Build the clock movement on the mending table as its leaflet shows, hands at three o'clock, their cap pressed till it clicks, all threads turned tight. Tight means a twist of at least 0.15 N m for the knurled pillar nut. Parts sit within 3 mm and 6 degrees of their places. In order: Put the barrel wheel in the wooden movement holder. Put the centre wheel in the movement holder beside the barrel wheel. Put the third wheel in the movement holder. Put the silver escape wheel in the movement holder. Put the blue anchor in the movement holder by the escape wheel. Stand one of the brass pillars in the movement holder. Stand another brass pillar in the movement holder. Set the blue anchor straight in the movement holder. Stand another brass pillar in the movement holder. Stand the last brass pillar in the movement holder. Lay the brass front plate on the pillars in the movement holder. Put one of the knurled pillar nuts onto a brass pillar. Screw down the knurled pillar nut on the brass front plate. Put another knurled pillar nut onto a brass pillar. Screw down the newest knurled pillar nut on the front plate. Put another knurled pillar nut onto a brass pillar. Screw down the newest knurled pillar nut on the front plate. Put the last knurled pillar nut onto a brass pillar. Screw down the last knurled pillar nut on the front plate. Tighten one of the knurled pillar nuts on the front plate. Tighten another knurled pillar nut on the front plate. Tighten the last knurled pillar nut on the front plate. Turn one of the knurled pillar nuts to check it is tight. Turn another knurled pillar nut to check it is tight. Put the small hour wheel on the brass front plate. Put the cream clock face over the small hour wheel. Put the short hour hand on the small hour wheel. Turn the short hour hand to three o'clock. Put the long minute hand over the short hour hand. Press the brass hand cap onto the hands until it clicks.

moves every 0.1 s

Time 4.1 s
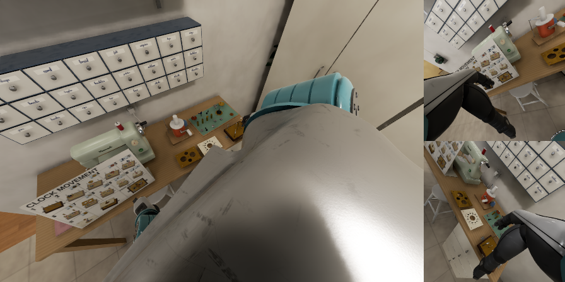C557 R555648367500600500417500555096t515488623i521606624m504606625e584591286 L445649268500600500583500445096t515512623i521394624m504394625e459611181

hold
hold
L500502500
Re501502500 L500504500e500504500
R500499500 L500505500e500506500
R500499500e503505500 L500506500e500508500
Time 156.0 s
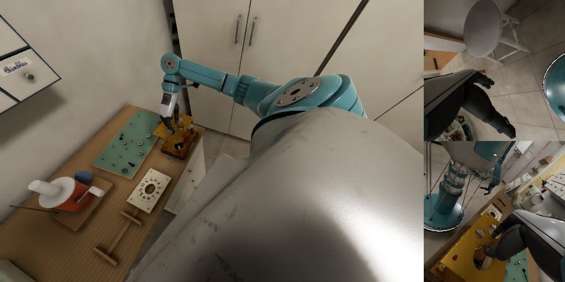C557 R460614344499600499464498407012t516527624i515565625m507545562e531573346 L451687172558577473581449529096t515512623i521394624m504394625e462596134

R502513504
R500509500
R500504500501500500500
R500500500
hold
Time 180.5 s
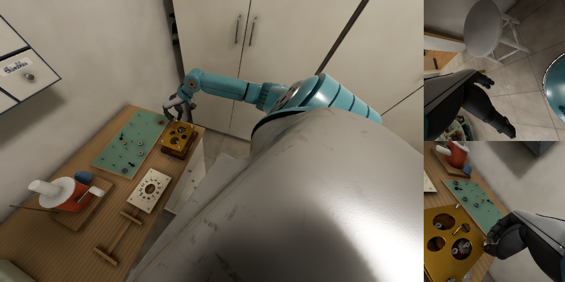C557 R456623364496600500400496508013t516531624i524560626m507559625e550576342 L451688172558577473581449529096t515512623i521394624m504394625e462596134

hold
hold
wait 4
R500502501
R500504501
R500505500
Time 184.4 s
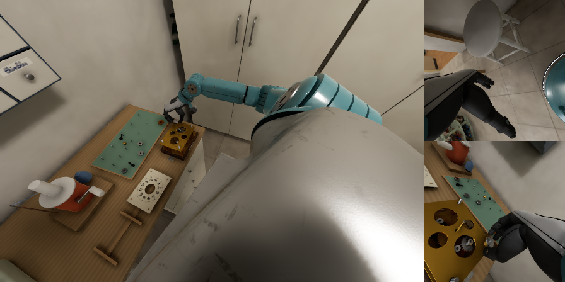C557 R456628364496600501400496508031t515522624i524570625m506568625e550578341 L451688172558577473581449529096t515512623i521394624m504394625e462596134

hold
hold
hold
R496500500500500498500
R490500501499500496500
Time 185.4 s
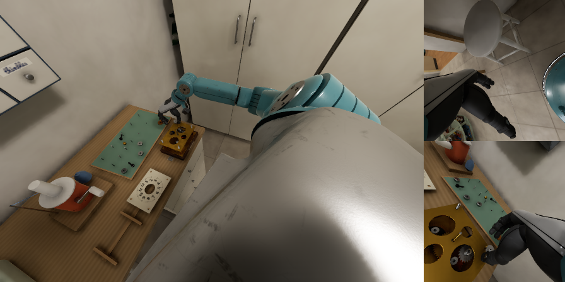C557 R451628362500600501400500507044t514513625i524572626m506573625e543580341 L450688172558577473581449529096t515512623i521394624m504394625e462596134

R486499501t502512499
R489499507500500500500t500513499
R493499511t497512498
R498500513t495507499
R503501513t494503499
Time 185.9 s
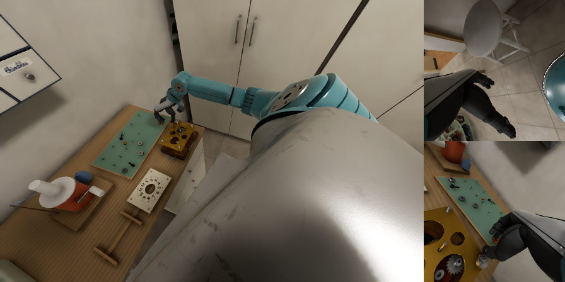C557 R447628364500600500400500508030t517527624i524572626m506573625e538580341 L451688172558577473581449529096t515512623i521394624m504394625e462596134

R506500510t498496500
R509500507t498494501
R511500502t500494501
R512501497t500492501
R511501493t502491501
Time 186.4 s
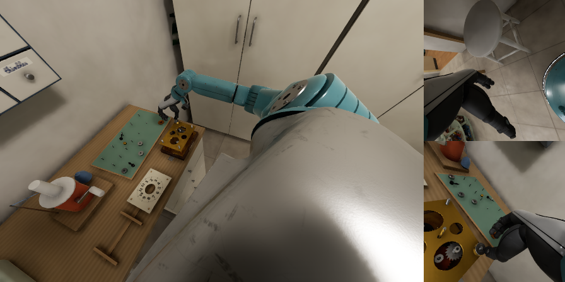C557 R451628367500600501400500507030t512527623i524572626m506573625e542579342 L451688172558577473581449529096t515512623i521394624m504394625e462596134

R508502490t503491501
R503501487t505493501
R498501486t506496501
R493500489t506500501
R489500492t505503500
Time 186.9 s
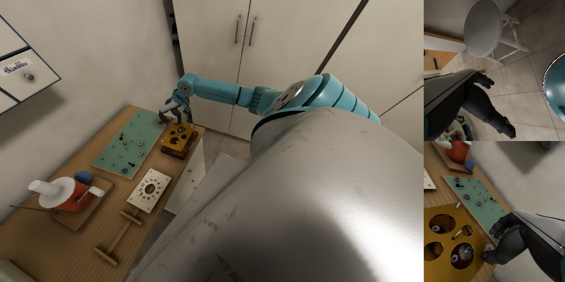C557 R452628362500600500400500507042t515515625i524572626m506573625e544580341 L451688172558577473581449529096t515512623i521394624m504394625e462596134

R488500497t502505500
R488500501t501508500
R490500506t499509499
R492500510t497510499
R497500513t494509499
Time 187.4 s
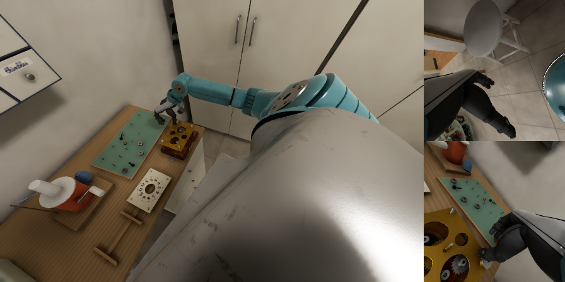C556 R447628363501600500400501508039t524518625i524572626m506573625e539581341 L451688172558577473581449529096t515512623i521394624m504394625e462596134

R502500515t492508499
R507500513t490503499
R511501508t492498500
R512501503t494495500
R511500498t497494501
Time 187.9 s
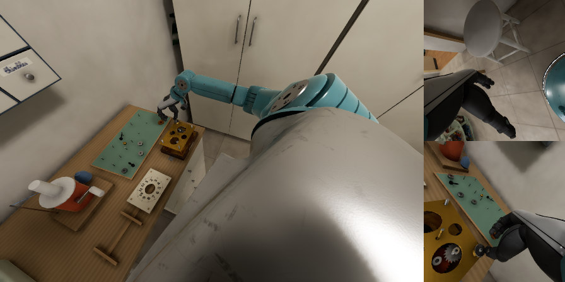C557 R449628367500600500400500508029t513528623i524572626m506573625e541579341 L451688172558577473581449529096t515512623i521394624m504394625e462596134

R509500493t499494501
R507501490t501495501
R503501488t504495501
R498500487t507496501
R493500489t508499500
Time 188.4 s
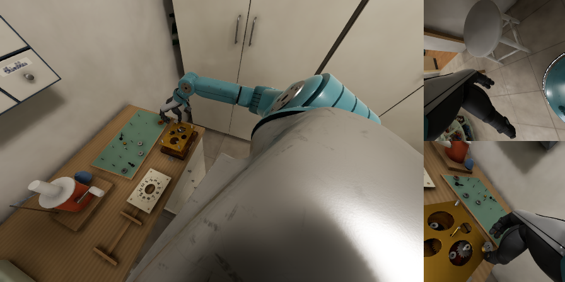C557 R453628363500600501400500507040t509517624i523572626m506573625e545579341 L451688172558577473581449529096t515512623i521394624m504394625e462596134

R489500492t509502500
R487500496t507506500
R486500501t505509500
R489499506t502511499
R492499511t498511499
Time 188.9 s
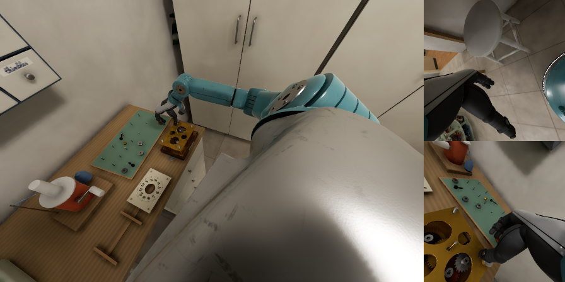C556 R448629362501600500400501508039t521518625i524572626m506573625e540581341 L451688172558577473581449529096t515512623i521394624m504394625e462596134

R497500513t496509499
R501500514t493505499
R506500512t492501500
R510500509t492497500
R512501504t494494501
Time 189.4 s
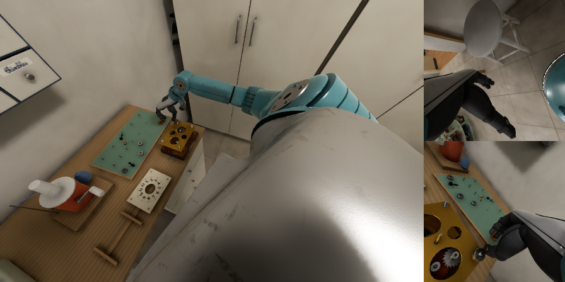C557 R449628367500600500400500508026t516531623i524572626m506573625e539580341 L451688172558577473581449529096t515512623i521394624m504394625e462596134

R512501499t495491501
R510501493t498490501
R508501490t501489502
R504501488t504490502e508498501
R498501487t506493502
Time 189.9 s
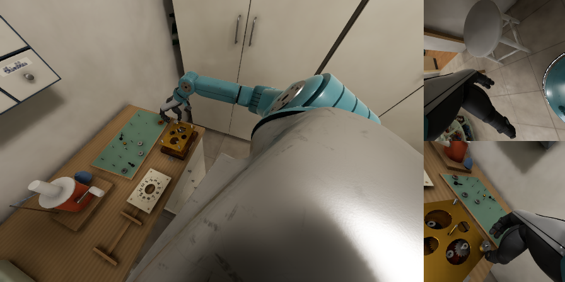C557 R453628364500600501400500507038t508519624i523572626m506573625e545579341 L451688172558577473581449529096t515512623i521394624m504394625e462596134

R493500489t508497501
R489500493t506501500
R488500497t505505500
R488500502t503508499
R489499507t501511499
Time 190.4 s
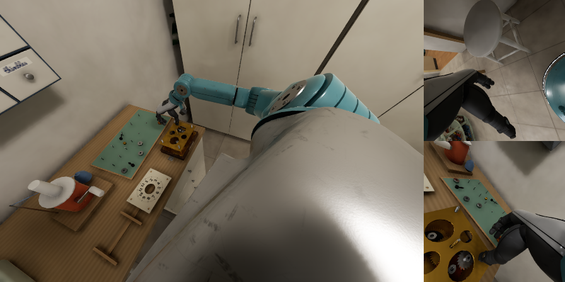C556 R449629361501600500400501507045t519512625i524572626m506573625e541580341 L451687172558577473581449529096t515512623i521394624m504394625e462596134

R492499511t498512499
R495499511t495511499
Rt493509499
R500500505t491504499
Rt491502499
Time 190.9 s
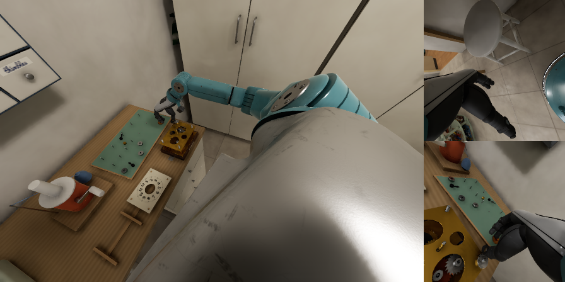C557 R446628364500600500400500508030t518527624i523572626m506573625e538580341 L451687172558577473581449529096t515512623i521394624m504394625e462596134

Rt493499500
Rt496497500
R500500501t501495501
R502500504t503495501
R505500508t503495501
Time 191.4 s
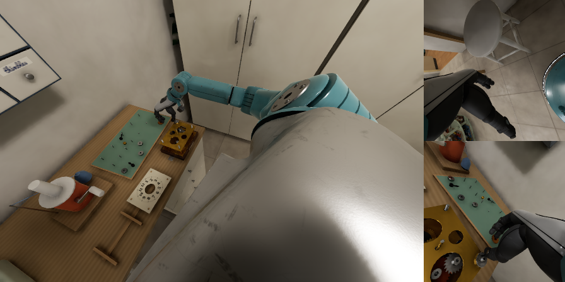C557 R447628365500600500400500507031t514526624i524572626m506573625e538580341 L451687172558577473581449529096t515512623i521394624m504394625e462596134

R509500508t502494501
R512501505t500492501
R513501500t500490501
R513501495t501489502
R510502491t502489502
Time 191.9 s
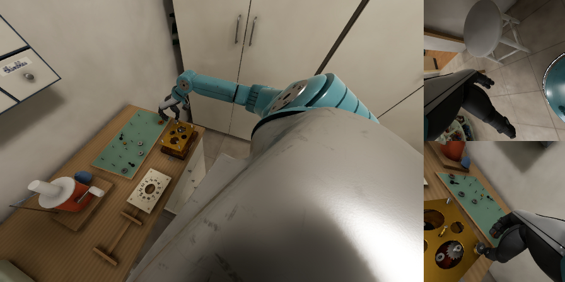C557 R452628367500600501400500508034t512523624i523572626m506573625e543578342 L451687171558577473581449529096t515512623i521394624m504394625e462596134

R506502487t504492501
R500501487t505496500
R496500489t503500500
R492500492t502503500
R490500496t501504500
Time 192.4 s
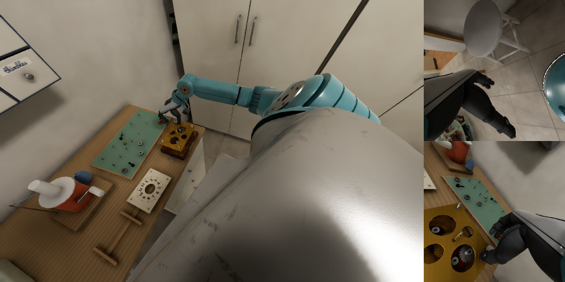C557 R451629362500600500400500507043t517514625i524572626m506573625e544579341 L451687172558577473581449529096t515512623i521394624m504394625e462596134

R489500500t500506499
R488500504t499509499
R490500508t497510499
R494500512t495511499
R500500515t492510499
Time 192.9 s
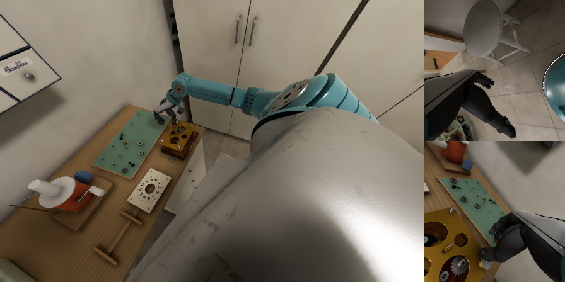C556 R447629363500600499400501508037t523520625i524572626m506573625e538580341 L451687172558577473581449529096t515512623i521394624m504394625e462596134

R504500515
R505500510t490501499
Rt493497500
Rt499495501
Rt502495501
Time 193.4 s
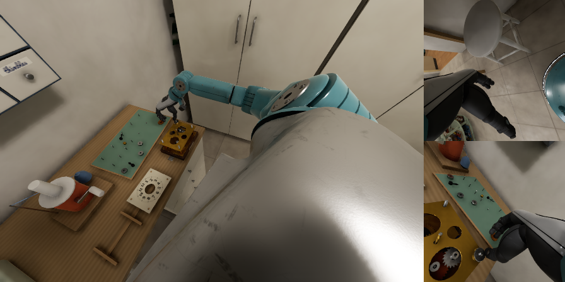C557 R448629367500600500400500508032t512525624i523572626m506573625e539580342 L451687172558577473581449529096t515512623i521394624m504394625e462596134

Rt503496501
R505500501t504496501
R509500502
R512500499t504494501
R512500495t504493501
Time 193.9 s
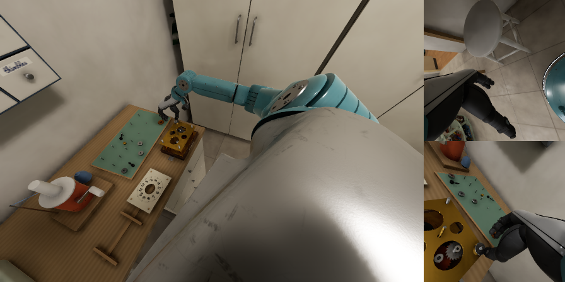C557 R451628367500600501400500507033t513524624i523572626m506573625e541579342 L451687171558577473581449529096t515512623i521394624m504394625e462596134

R509501491t504492501
R505501488t505494501
R500501487t505497500
R496500488t506501500
R492500490t504503499
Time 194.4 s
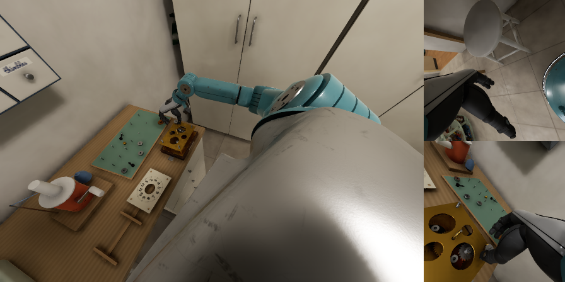C557 R452629362500600500400500507042t518515625i523572626m506573625e545579341 L451687172558577473581449529096t515512623i521394624m504394625e462596134

R489500495t502505499
R488500500t500506499
R489500504t498506500
R492500508t496507500
R495500512t494506500
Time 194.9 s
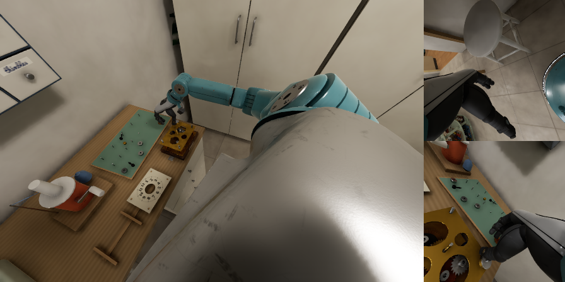C556 R447629363500600500400500508035t522522624i524572626m506573625e539580341 L451687172558577473581449529096t515512623i521394624m504394625e462596134

R500500514t492504499
R505500514t490501499
R509501510t492499500
R511501506t494496501
R508500502t497495501
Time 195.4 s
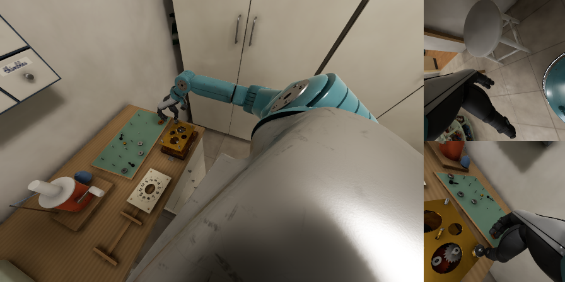C557 R449628367500600500400500508032t512525624i523572626m506573625e540579342 L451687172558577473581449529096t515512623i521394624m504394625e462596134

Rt500496501
R500500500t503497500
Rt504499500
Rt504499500
hold
R500493499t503500500i500499500m501499500
R500481499
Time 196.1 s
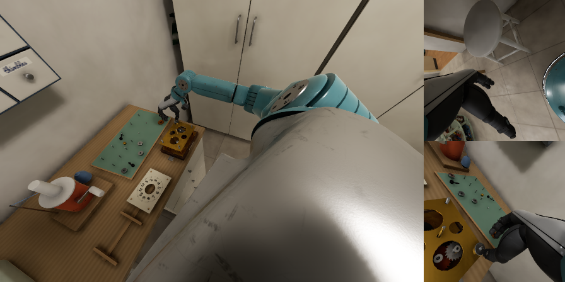C557 R450628367500600500400500507035t513522624i523572626m506572625e541579342 L451687171558577473581449529096t515512623i521394624m504394625e462596134

R495475496t504500500
R487479492500502500500t501500500
R476491485500503500500
R466504477500504500500t499500500
R459513472500506500500
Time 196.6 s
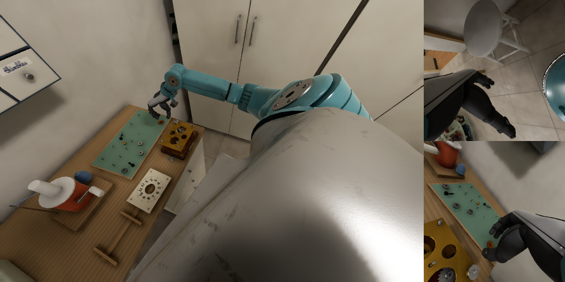C557 R441621361500600500401500511034t516522624i523571626m507572625e534579342 L451687172558577473581449529096t515512623i521394624m504394625e462596134

R456515471500506500500
R456516471500506500500
R457516471500506501500
R460518473501505501500
R466521477501504500500
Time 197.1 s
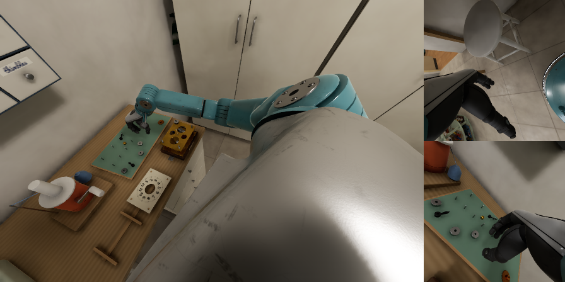C557 R418630346500600500402500522034t515522624i523571626m507572625e513586332 L451687172558577473581449529096t515512623i521394624m504394625e462596134

R476523484500503500500
R488522492
R497515498
R500507500
hold
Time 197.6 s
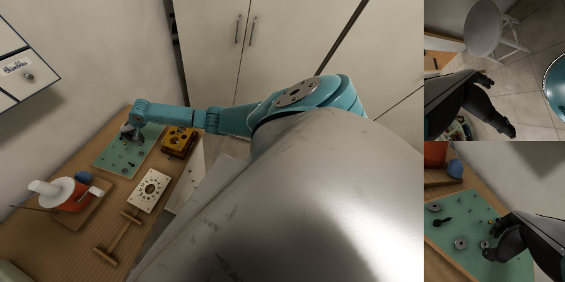C557 R412638342501600500403501525034t515522624i523571626m507572625e507588327 L451687172558577473581449529096t515512623i521394624m504394625e462596134

hold
hold
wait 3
R501507500
R501513501
R501515500
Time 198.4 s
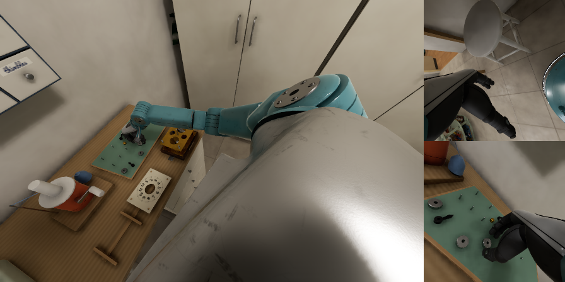C557 R412642342500600500403500525034t515522624i523571626m507572625e507589326 L451687172558577473581449529096t515512623i521394624m504394625e462596134

R500512500
R500507500
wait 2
Rt500502500i500497500m500498500
Rt500504500i500495500m500496500
Rt500504500i500494500
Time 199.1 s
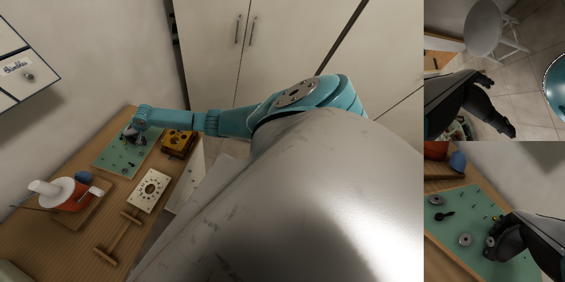C557 R412644342500600500403500525030t516524624i523569626m507570625e507590325 L451687172558577473581449529096t515512623i521394624m504394625e462596134

Rt500504500i500494500m500496500
Rt500504500i500494500m500496500
Ri500494499m500496500
Rt499504500i500494499m500496500
Rt499501500i500499500m500496500
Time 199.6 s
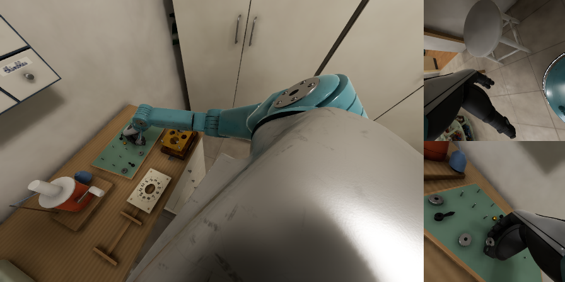C557 R412644342500600500403500525019t516528624i524561625m507564625e507590325 L451687172558577473581449529096t515512623i521394624m504394625e462596134

Rt500499500m500496500
Rm500496500
Rm500496500
Rm500495500
Rt500505499i500498499m499500499
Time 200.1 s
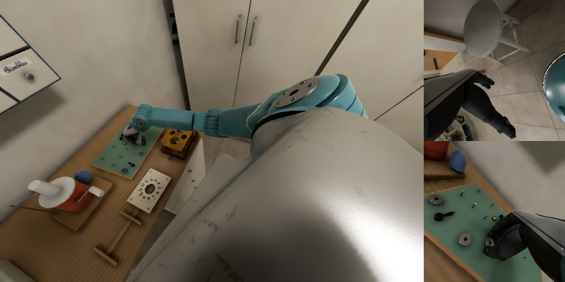C557 R412644342500600500403500525018t515527624i524561626m507559625e507590325 L451687172558577473581449529096t515512623i521394624m504394625e462596134

Rt500510498i500496499m499499499
hold
Ri499496499m500497499
Rt501508498i499495498m500496498
Rt501510498i499494498m500495498
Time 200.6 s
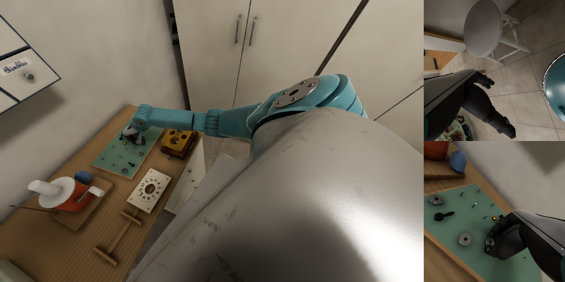C557 R412644342500600500403500525015t515530624i524561625m506559625e506590325 L451687172558577473581449529096t515512623i521394624m504394625e462596134

hold
R500498500
R501487500t501510497
R503473500
R510462497500498501500
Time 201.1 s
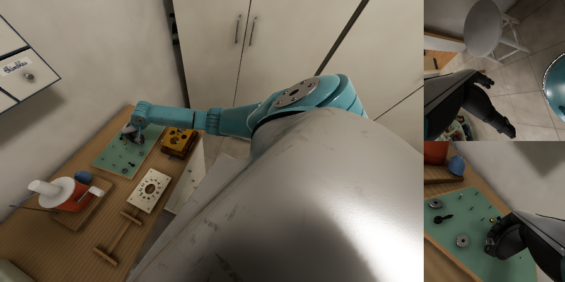C557 R413639342500600500403500525014t515530624i524560625m506559625e508589327 L451687172558577473581449529096t515512623i521394624m504394625e462596134

R519458494500496500500
R531463491500494500500t501511497i498493498m500495498
R540472488500493500500t501512497m500494498e539494518
R547482486500491499500t502514496i498492497e545494516
R550488486499490499500t502515496i499491497m500493497
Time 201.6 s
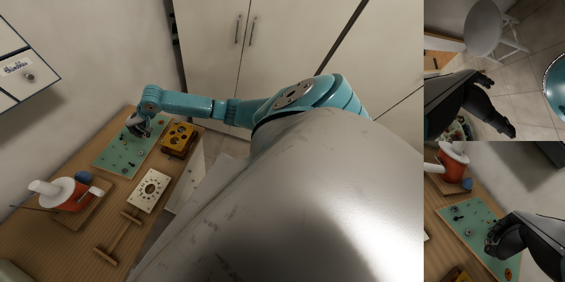C557 R427623338499600501401499515014t515530624i524560625m506559625e525586335 L451688172558577473581449529096t515512623i521394624m504394625e462596134

R551492485499490499500
R551492485499491500500
R551492485499491499500
R549493486500491499500
R541500488500492499500
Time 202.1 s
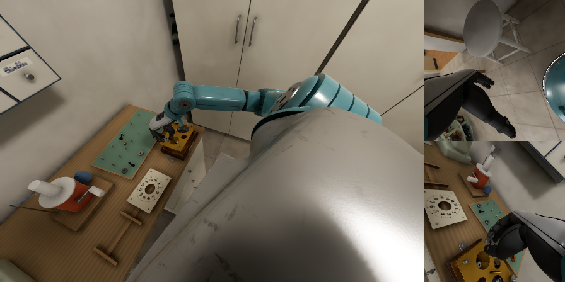C557 R453618330500600501400500498014t515530624i525559625m507559625e551579340 L451688172558577473581449529096t515512623i521394624m504394625e462596134

R532508491499493500500
R519514495t501512497i498493498m499495498
R508516498t501510497i498494498m499496498
R501511500
hold
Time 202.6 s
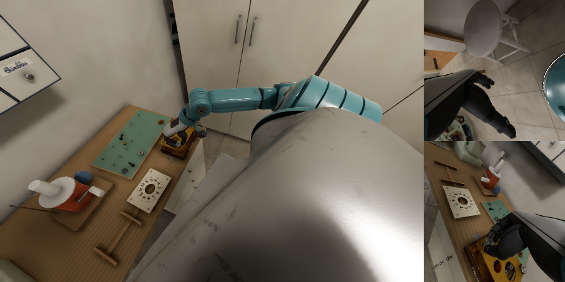C557 R465623327500600500400500491014t515530624i524560625m506558625e561574340 L451688172558577473581449529096t515512623i521394624m504394625e462596134

hold
hold
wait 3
R499501500499500499500
R498502500499500498500
R498503500
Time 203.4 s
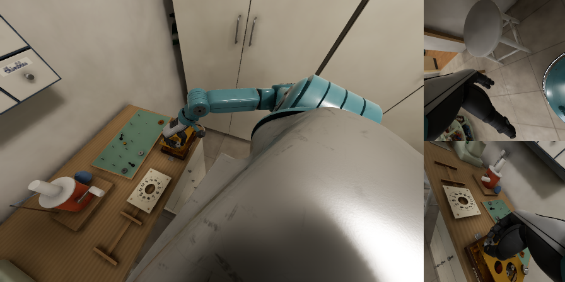C557 R465624327501600499400501491014t515529624i524560625m506558625e559575340 L451688172558577473581449529096t515512623i521394624m504394625e462596134

R499502500
R500503500
R501504500
R500504500
hold
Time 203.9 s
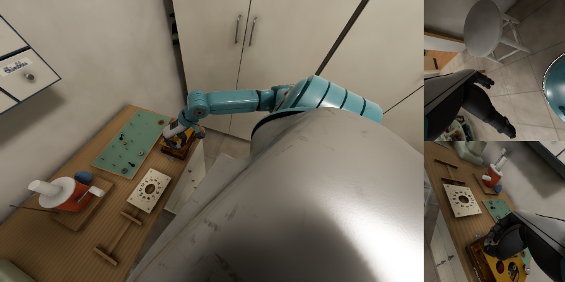C557 R465625327501600499400501491014t515530624i524560625m506558625e559576339 L451688172558577473581449529096t515512623i521394624m504394625e462596134

R500500500
hold
R500500500
R500504500
R500508500499500500500
R500507500
hold
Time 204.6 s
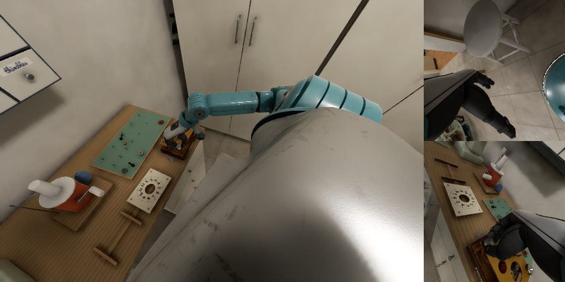C557 R465627327501600499400501491014t515529624i524560625m506558625e559577339 L451688172558577473581449529096t515512623i521394624m504394625e462596134

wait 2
Rt500505499i499497499m500498500
Rt500499500i500499500m500499500
Ri500501500m500501500
Rt500499500i500502500m500502500
Rt500498500i500502500m500503500
Rt500497500i500503500m500503500
Rt500492500i500510500m500511500
Rt500494500
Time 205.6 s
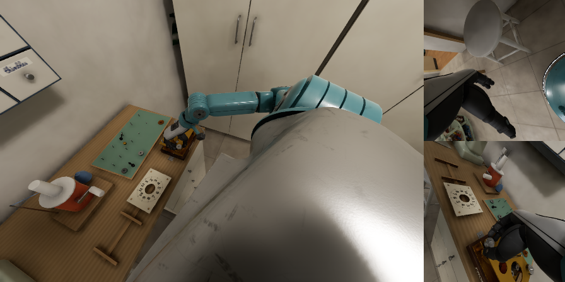C557 R465628327501600498400501491029t515523624i524567625m506566625e559577339 L451688172558577473581449529096t515512623i521394624m504394625e462596134

Rt500497500m500509500
Ri500503500
hold
hold
R497500500
R491500499501500501500
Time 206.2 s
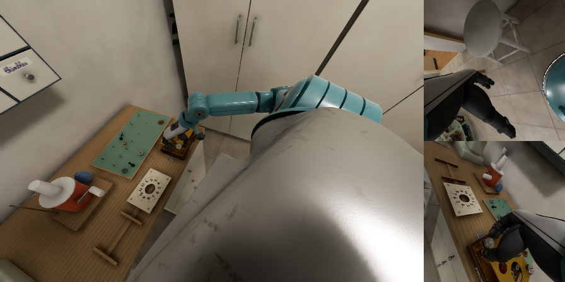C557 R464628327501600498400501491036t515521624i524572625m506573625e559577339 L451688172558577473581449529096t515512623i521394624m504394625e462596134

R489500497502500502500
R492499493
R493499491
R491500491t502506499
R488500494t502508499
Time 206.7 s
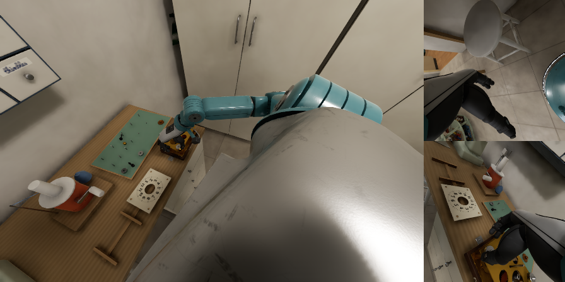C557 R460628324500600500400500491043t515514625i524572625m506573625e555581337 L451688172558577473581449529096t515512623i521394624m504394625e462596134

R487500500t501511499
R488499505t499511499
R490499510t497510499
R494499513t494508499
R499500515t492505499
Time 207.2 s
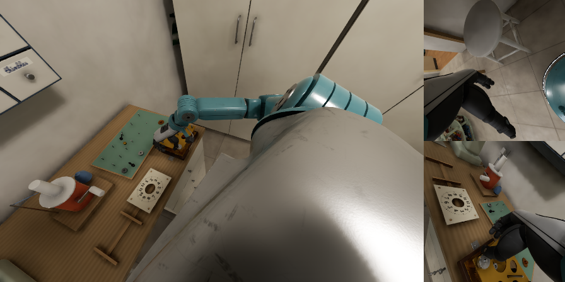C556 R455628325500600500400500491032t520525624i524572625m506573625e551583337 L451688172558577473581449529096t515512623i521394624m504394625e462596134

R505500512t495499500
R509500509t498496500
R510500504t501494501
R511501499t502493501
R511501494t502492501
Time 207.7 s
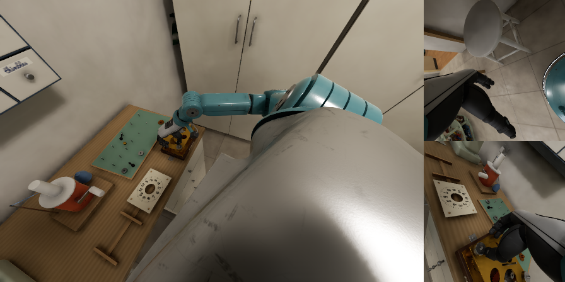C557 R459628330499600500400499491031t512526623i524572625m506573625e555579338 L451688172558577473581449529096t515512623i521394624m504394625e462596134

R509501491t503493501
R505501487t505493501
R500500486t507497501
R495500488t507500501
R491500491t506504500
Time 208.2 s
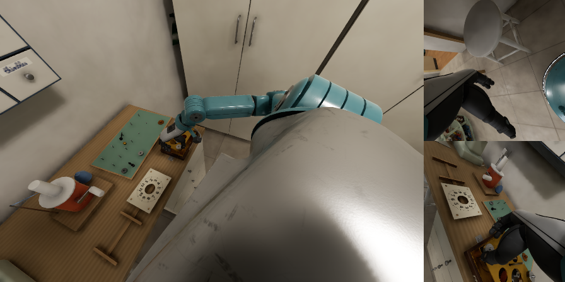C557 R461628325500600500400500491042t516514625i524572625m506573625e556580338 L451688172558577473581449529096t515512623i521394624m504394625e462596134

R489500495t503506500
R488499500t501507499
R489500505t498507499
R491500509t496506499
R495500512t494505500
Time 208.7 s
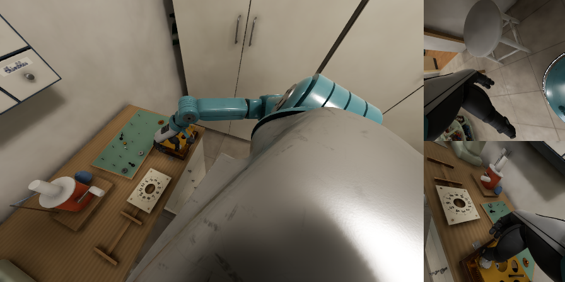C556 R456628324500600500400500491037t522520624i524572625m506573625e551583337 L451688172558577473581449529096t515512623i521394624m504394625e462596134

R500500514t492503500
R505500513t491499500
R509501510t492496500
R512501505t494494501
R513501500t497492501
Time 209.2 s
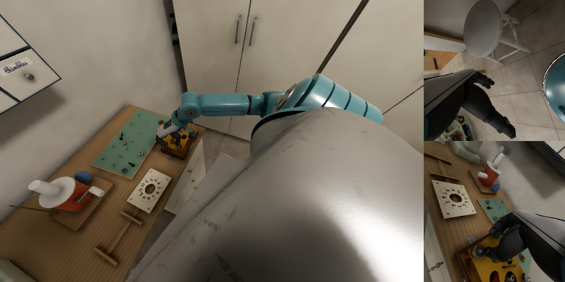C557 R458628330500600500400500491032t512525624i524572625m506573625e554580338 L451688172558577473581449529096t515512623i521394624m504394625e462596134

R511501495t499494501
R508501491t502494501
R504500489t504496500
R500500488t506499500
R495500488t507501500
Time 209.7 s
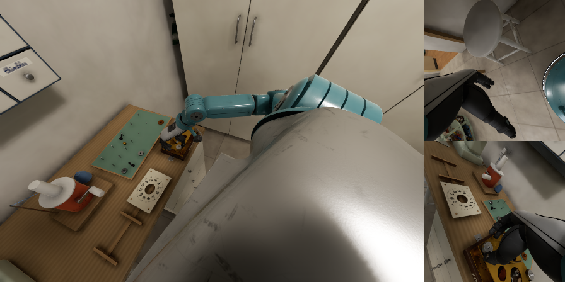C557 R461628326500600500400500491041t510516624i524572625m506573625e557579338 L451688172558577473581449529096t515512623i521394624m504394625e462596134

R491499491t507504500
R488499495t506507500
R487500500t504509499
R488500505t501511499
R491499509t498511499
